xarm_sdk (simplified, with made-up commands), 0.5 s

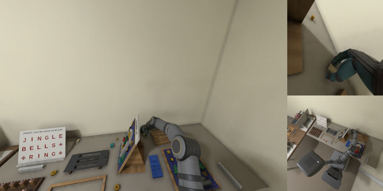R 648 34 17, 1 0 -100, 84 54 0, 35, tips 12 16 105, 20 64 106, 6 63 105. Base. Camera 31 143 643, 91 -15 -39, -17 -99 0
arm.set_servo_cartesian([648.0, 34.5, 17.3, 179.7, 0.3, 122.7])
arm.set_gripper_position(373)
arm.move_thumb(12.2, 15.6, 104.6)
arm.move_index(20.0, 63.9, 105.7)
arm.move_middle(5.6, 63.3, 105.1)
base.move(0.0, 0.0, 0.0)

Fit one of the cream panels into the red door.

arm.set_servo_cartesian([648.1, 34.9, 41.5, 179.7, 0.3, 122.7])
arm.set_gripper_position(398)
arm.move_thumb(12.3, 14.3, 104.6)
arm.move_index(20.0, 64.9, 105.7)
arm.move_middle(5.6, 64.2, 105.0)
base.move(0.1, 0.1, 0.0)
